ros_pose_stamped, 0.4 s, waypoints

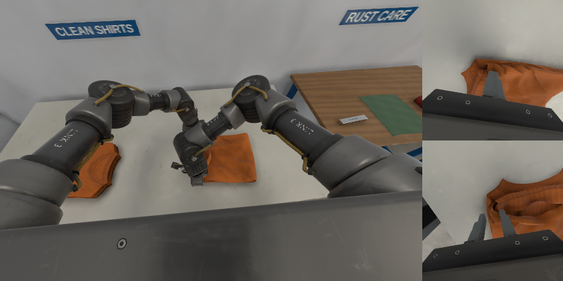R 346 33 59, 11 0 -99, 99 -2 11, 31. L 568 17 50, 0 -20 -98, -3 -98 20, 0. Base. Head -5 58. Camera 119 -6 734, 53 -5 -85, -9 -100 0
right_pose: {position: {x: 0.3460, y: 0.0329, z: 0.0594}, orientation: {x: 0.712, y: 0.700, z: 0.038, w: 0.036}}
right_gripper: {position: 0.0309}
left_pose: {position: {x: 0.5680, y: 0.0173, z: 0.0496}, orientation: {x: 0.995, y: -0.013, z: 0.000, w: 0.103}}
left_gripper: {position: 0.0000}
base: {forward: 0.0000, left: 0.0000, turn_left: 0.000}
head: {pan: -0.088, tilt: 1.013}

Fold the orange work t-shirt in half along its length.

right_pose: {position: {x: 0.3485, y: 0.0316, z: 0.0421}, orientation: {x: 0.712, y: 0.700, z: 0.037, w: 0.038}}
left_pose: {position: {x: 0.5684, y: 0.0184, z: 0.0371}, orientation: {x: 0.995, y: -0.008, z: 0.000, w: 0.103}}
